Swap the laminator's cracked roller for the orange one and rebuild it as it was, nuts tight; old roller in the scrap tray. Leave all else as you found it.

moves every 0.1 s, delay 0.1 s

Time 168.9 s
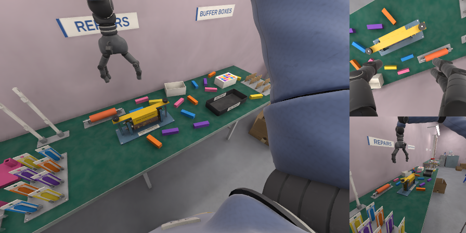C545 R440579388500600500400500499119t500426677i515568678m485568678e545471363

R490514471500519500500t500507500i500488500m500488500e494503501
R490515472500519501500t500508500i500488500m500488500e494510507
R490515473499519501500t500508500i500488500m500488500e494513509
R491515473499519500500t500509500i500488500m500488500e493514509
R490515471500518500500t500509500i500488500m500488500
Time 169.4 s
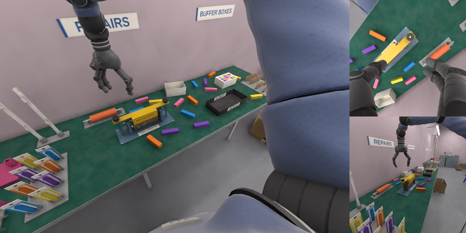C545 R435587374500600500406500534090t500438677i515550678m485550678e542474365

R490516472500518500500t500510500i500488500m500488500
R491517474499517500500t500510500i500488500m500488500
R493519478499515500500t500510500i500488500m500488500
R494521482500512501500t500512500i500490500m500490500
R495522487500508501500t500512500i500495500m500495500e492514507
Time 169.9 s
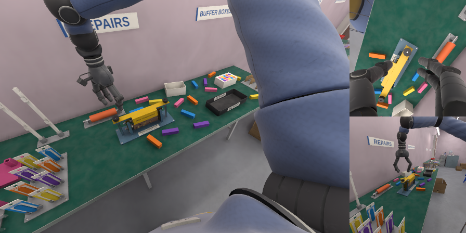C545 R431597362500600500419500559057t500453677i515533678m485533678e537482369

R497520491500505500500t500512500i500497500m500497500
R498519494500503500500t500512500i500498500m500498500
R499517496t500506499i500493499m500493499
R499510498t500503500i500499500m500499500
Rt500506498i500496499m500496499
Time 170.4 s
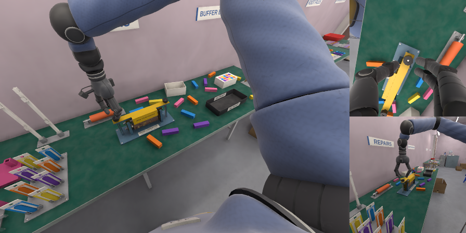C545 R431607360500600500423500563037t500467676i515527678m485527678e534487372

Rt500502500i500502500m500502500
hold
hold
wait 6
R499498498
R499498497
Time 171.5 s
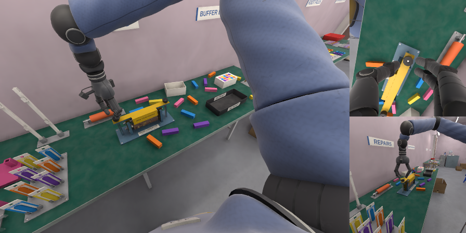C545 R430607360500600500422500563036t500469676i515528678m485528678e534487372

hold
hold
hold
R500507499
R500514499
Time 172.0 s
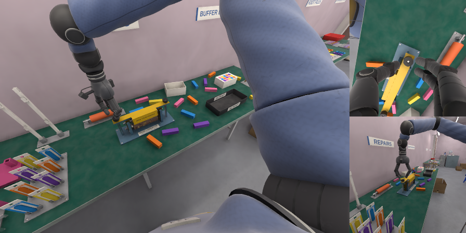C545 R430608359500600500422500563036t500469676i515528678m485528678e533488372

R500518499
R499516499
R500510498e496506502
hold
hold
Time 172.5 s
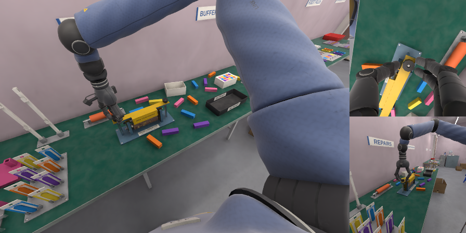C545 R431615359500600500422500563036t500469676i515528678m485528678e532491373

Rt500503500i500497500m500497500
Rt500511500i500489500m500489500
Rt500511500
R499499499500501500500t500504499i500497500m500497500
Rt500509496i500494497m500493497
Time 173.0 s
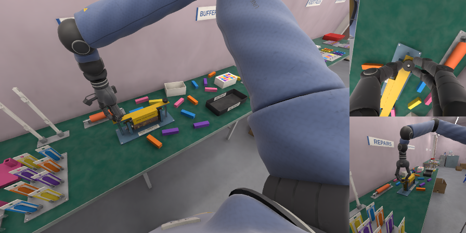C545 R430614359500600500423500564024t500476677i515522678m485523678e532491373

Rt500517492i500488495m500487495
Rt500518492i500487495m500486494
Rt500520492i500486495m500484494
hold
Rm500485495
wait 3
R499498499500491500500
R499498499500482500500
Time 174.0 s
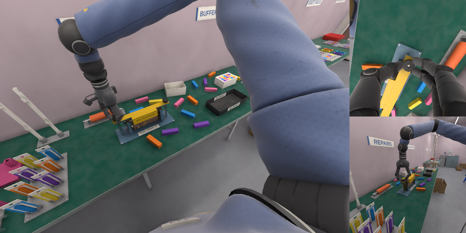C545 R430615359500600500422500563021t500478675i515520677m485521677e532491373

R499498499500472500500e499493496
R499498499500463500500
R499498499501455500500e497488493
R499498500501451500500
R499498499501450500500e495486491
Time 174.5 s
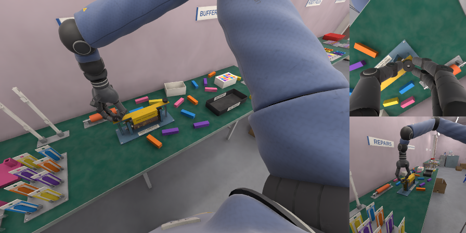C545 R431614360500600500400500505020t500478676i515520677m485521677e531486370

R499498499500450500500
R498498499500450500500e495485490
R499498499500450500500
R498498498501450500500e494485489
R498498498501449500500
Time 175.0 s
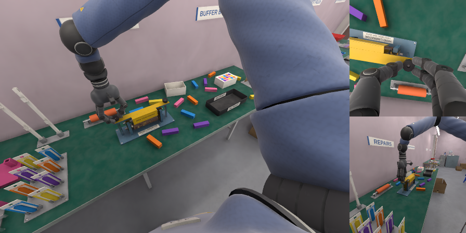C545 R430615360500600500435500424020t500477676i515520677m485521677e528478365

R499498498500448500500e493485488
R499498498500448500500
R499498497500448500500e492486488
R499498497500462500500
R499498497500483500500
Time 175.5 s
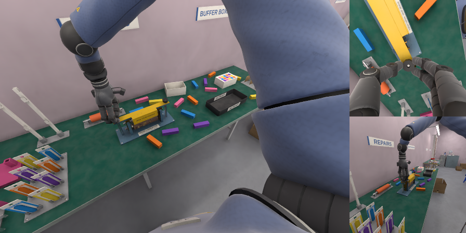C545 R430615360500600500521500402020t500477676i515519677m485521677e525470358

hold
R500498497
hold
R500498497500500500500
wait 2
R499498497500486500500
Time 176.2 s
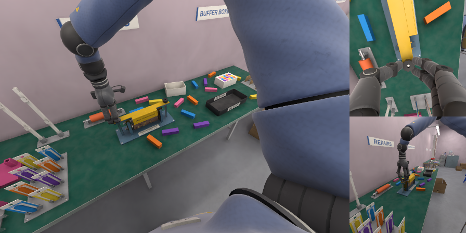C545 R430614360500600500528500404020t500477676i515519677m485521677e525470358

R499498497500465500500e493491490
R499498497500452500500
R499498497501448500500e489486485
R499498497501448500500
R499498497500448500500e488486484
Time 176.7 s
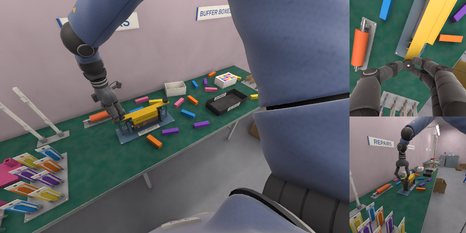C545 R430615360500600500588500453020t500477676i515520677m485521677e520463351

R499498497500448500500
R500498497500448500500e488487483
R500498497500448500500
R500498497500447500500e488489482
R500498497500447501500
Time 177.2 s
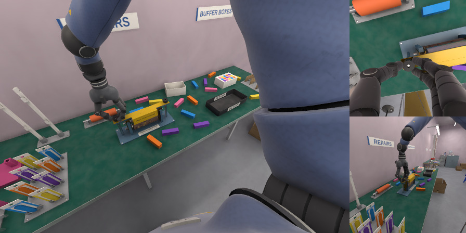C545 R430614360500600500590500544020t500478676i515520677m485521677e514456341

R501498497500448501500e488489482
R501498498500448500500
R501498498500448500500
R501498498500448500500t500515494i500490497m500489496e486491481
R501498498500449501500t500505498i500497499m500496499
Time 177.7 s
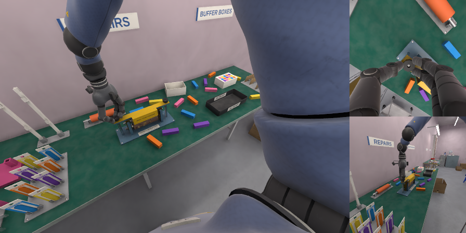C545 R430614360500600500517500599020t500478676i515520677m485521677e508450331

R501498499501451500500t500499500i500501500m500501500
R501498499500467500500t500498500i500502500m500501500
R500499499500486500500t500497500i500503500m500503500
R500499499t500496500i500503500m500504500
R500499499500500500500t500495500i500505500m500505500
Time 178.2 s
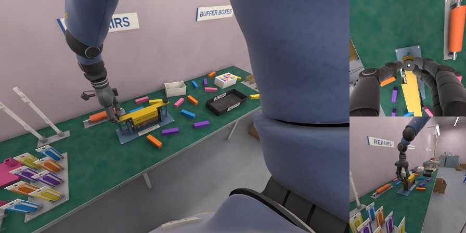C545 R430614360500600500469500595028t500474676i515524678m485525678e504448326

hold
R499498499500502500500
R499498499500518500500
R499497499500538500500t500499500m500501500
R499498499500551500500i500501500
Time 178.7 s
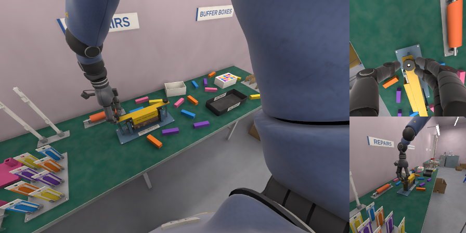C545 R430614360500600500495500600035t500470676i515528678m485528678e507449330

R498498499500554500500e513512522
R498498499500554499500
R498498498500552499500e514516526
R498499498500552500500e520524536
R499500500500552500500
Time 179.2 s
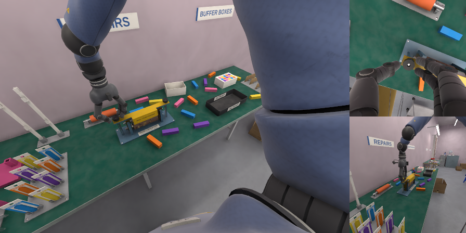C545 R430613360500600500579500561037t500470676i515529678m485529678e516456343

R500500501500552500500
R499499499500551499500
R499498498500551499500e507516517
R499499499500552500500
R499499500500551500500e508516516
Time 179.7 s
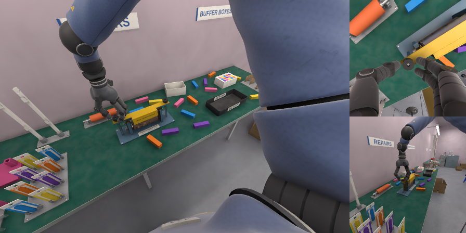C545 R430613360500600500596500472037t500470676i515529678m485529678e523465354

R500499501500551500500
R500499500500552499500e507516515
R500499499499551500500
R500499499500551500500e506517514
R501499499500552499500
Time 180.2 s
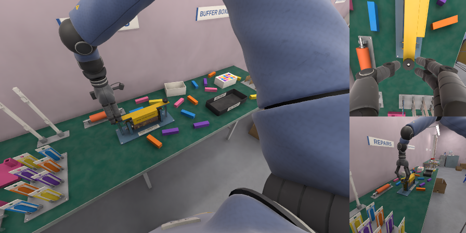C545 R430613361500600500534500406037t500470676i515529678m485529678e527473361

R500499498500551499500e504516513
R500499499500551500500
R500499499500551500500e506517512
R500500498499552500500
R500500498499551500500e504516511
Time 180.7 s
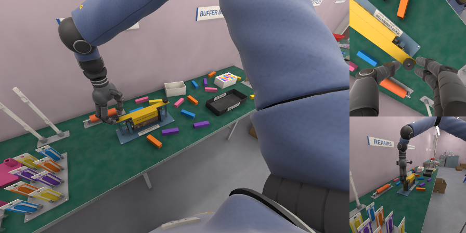C545 R430613360500600500444500417037t500470676i515529678m485529678e530482368

R500499498500551500500
R500498498500550499500
R500499498500549499500e502516509
R499500498500549500500
R499501497500550500500t500504500i500495500m500495500e502515508
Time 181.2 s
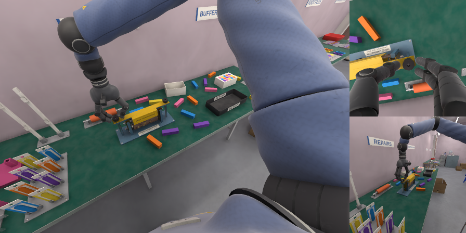C545 R430614360500600500400500493037t500470676i515529678m485529678e532489373

R500501497499550500500t500510500i500489500m500489500
R500500498500548500500t500510500i500489500e502515508
R499500499500533500500t500503499i500498499m500497499
R499499499500514500500t500508496i500495497m500494497
R499499499t500516493i500489495m500489495
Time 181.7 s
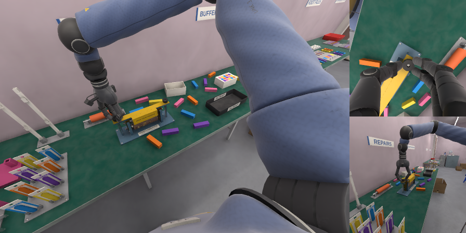C545 R430614360500600500417500556022t500477676i515521677m485521677e533495376

Rt500519492i500487495m500487495
R499498499500499500500i500487496m500487496
R499498499500483500500t500518493
R499498500501464500500e498490495
R499498500501452500500
R499498500501449500500e497486492
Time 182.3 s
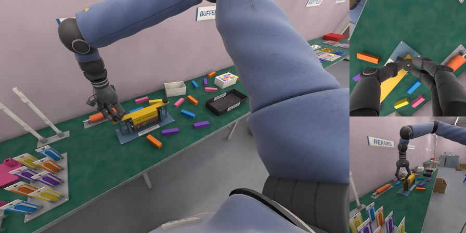C545 R430614360500600500403500526019t500478675i515520677m485519677e532492374

R499498500500449500500
R499498500500449500500e496486491
R499498500500449500500
R499498499501449500500e495485491
R498498499501449500500
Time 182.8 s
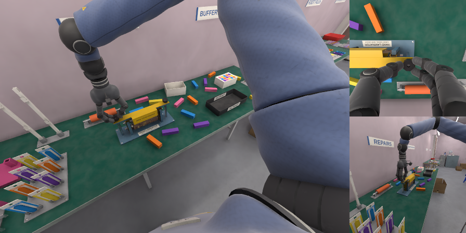C545 R430614360500600500422500438019t500478675i515520677m485520677e530484369

R498498499501449500500e494486490
R498499499500449500500
R498498499500450500500e493485489
R499498499501449500500
R499498498501449500500e493485488
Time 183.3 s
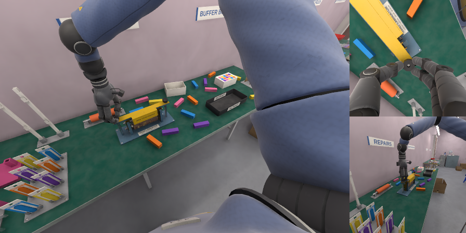C545 R430614361500600499502499400019t500478675i515520677m485520677e527476363

R499499498500449500500
R499499498500450500500e493486487
R499498498501450501500
R499498497501449501500e492485486
R499499498500449500500
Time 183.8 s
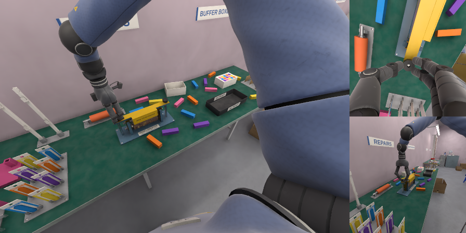C545 R430614360500600500581500442019t500478675i515520677m485520677e523467356

R499498498500448500500e490486485
R500498497500447501500
R500499497501447501500
R500499498501447500500e489486483
R500498498500447500500
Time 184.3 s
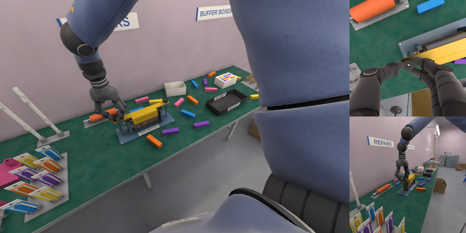C545 R430614360500600500594500533019t500478675i515520677m485520677e518459347

R501498498500447500500e489487483
R501499498500447501500
R501498498500447501500t500517493e488489482
R501498499500447500500t500508497i500494498m500494498
R501499499500447500500t500499500i500499500m500500501
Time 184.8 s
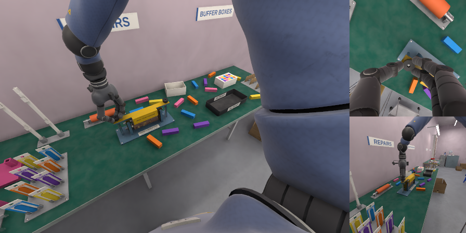C545 R430614360500600500527500596019t500478675i515520677m485520677e512452336

R501498499500457500500t500498500i500502500m500502500
R500499499500476500500t500497500i500503500m500503500
Rt500497500i500504500m500504500
Rt500495500i500505500m500507500
hold
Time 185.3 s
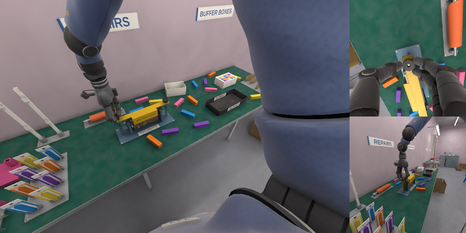C545 R430614360500600500477500597028t500474676i515524677m485524678e509450333

R500498498500505500500t500497501i500503500e500501501
R499497498500524500500e505504508
R499497499500543500500t500499501
R499498500500551500500i500501500
R498499499500552500500e519521533
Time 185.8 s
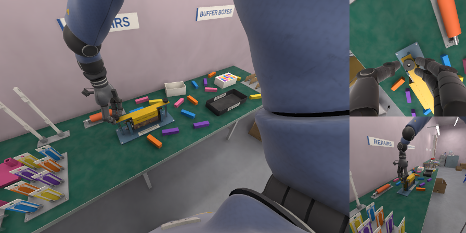C545 R430613360500600500519500598036t500470677i515528678m485529678e514453339

R498498498500551500500e519524534
R499499499500551499500
R499499500500551499500
R498499499500551499500
R498498499500552500500e508516517
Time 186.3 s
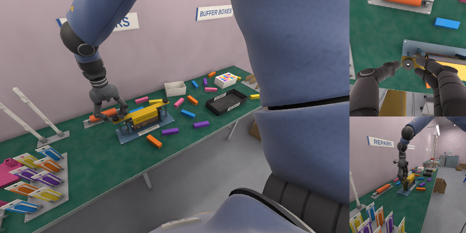C545 R430613360500600500590500543036t500470677i515529678m485529678e521463352

R499499500500551500500
R500499500500551500500
R500500500500551499500e506517515
R499499499500551499500
R499499499500551500500e505516513
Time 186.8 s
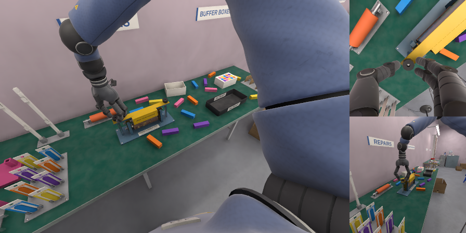C545 R430613360500600500588500453036t500470677i515529678m485529678e525471359

R500499499500551500500
R500499499500551500500
R500499499500551499500e505517513
R501499499499551499500
R500499499500551500500e505516511
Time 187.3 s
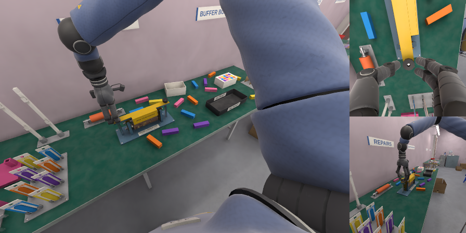C545 R430613360500600500515500401036t500470677i515529678m485529678e529479366

R500500499500551500500
R500499498500551500500e503516510
R501499498500551499500
R500499498500550500500e503515509
R499499498500547500500
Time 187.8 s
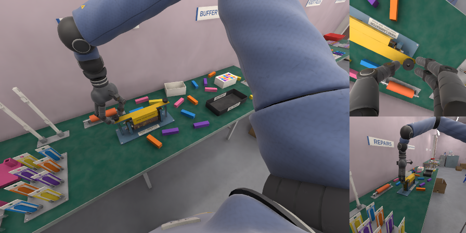C545 R430613360500600500430500429036t500470677i515529678m485529678e532487371

R500499499499545500500e501507504
R500499498499545500500
R500499498500548500500e501511506
R500501498500550500500t500506500i500495500m500495500
R499501498500550500500t500511500i500489500m500489500e501514507
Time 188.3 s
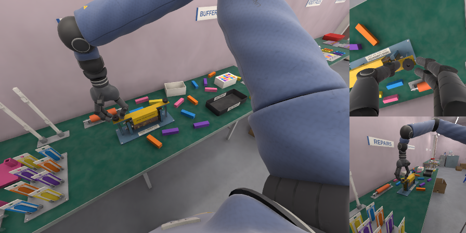C545 R431613360500600500400500507036t500470677i515529678m485529678e533492374

R499500498500548500500t500505499i500497500m500497500
R499500498500533500500t500507498i500496499m500495499
R499500498500514500500t500513495i500492497m500492497
Rt500520492i500486495m500486495
Ri500486495
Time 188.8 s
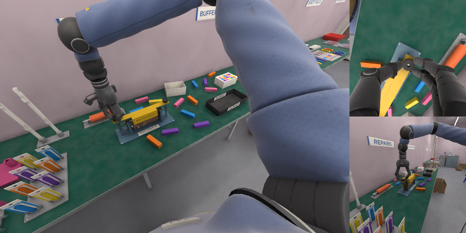C545 R431614360500600500420500560021t500477676i515522677m485521677e533496376

R499498499500498500500t500520492i500485495m500486495
R499498499500484500500e499496498
R499498499500465500500
R499498499500453500500e497487493
R499498499500449500500
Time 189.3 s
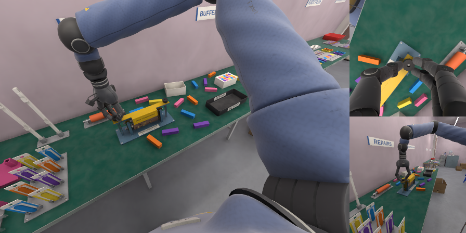C545 R431614360500600500405500532020t500478676i515521677m485520677e533493374

R499498499501448500500
R498498499501448500500e496487492
R498498499500448500500
R498498499500448500500e496485491
R499498499500449500500
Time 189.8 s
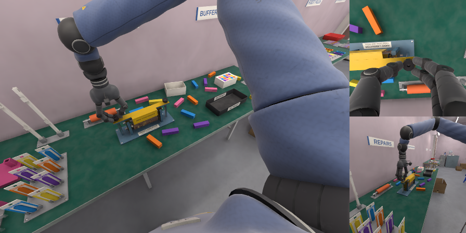C545 R430614360500600500418500442020t500478676i515521677m485520677e531485370

R499498498501449500500e495485491
R499498498501449500500
R499498498500448500500e494486490
R499498498500448500500
R499498498500449500500e494485488
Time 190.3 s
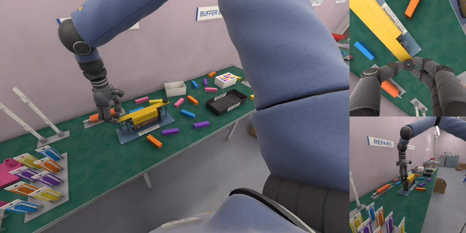C545 R430614360500600500498500400020t500478676i515521677m485520677e528477364

R499498498500449500500
R499498498501449501500e493485487
R500498498501449501500
R500498498500449500500
R500498498500449500500e491486486
